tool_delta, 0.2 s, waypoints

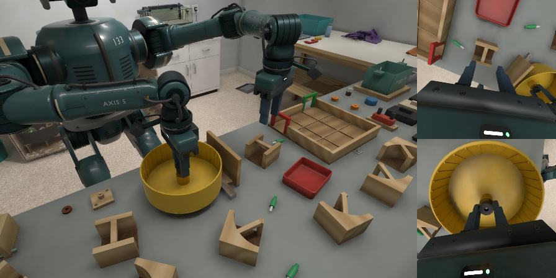R -75 400 425, -1 100 -1, -50 0 87, 28. L 156 318 536, 0 100 0, -67 0 -74, 46. Base. Camera 477, -1 59 81, 100 2 0

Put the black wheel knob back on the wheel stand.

R500500501500500453515 L500500500500500500500 B500500500
